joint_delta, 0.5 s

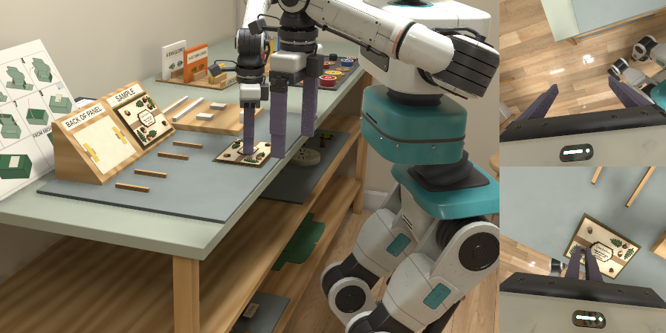R joints 109 24 -114 106 -77 70 83, 415 -79 42, 0 0 -100, -13 -99 0, 12. L joints 120 67 -97 107 -73 106 6, 400 345 206, 0 0 -100, -57 -82 0, 126. Torso joints 286. Base. Camera 671 1548 626, -15 -92 -36, -99 15 2

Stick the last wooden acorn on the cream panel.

R489497493498488490503496 B500500500
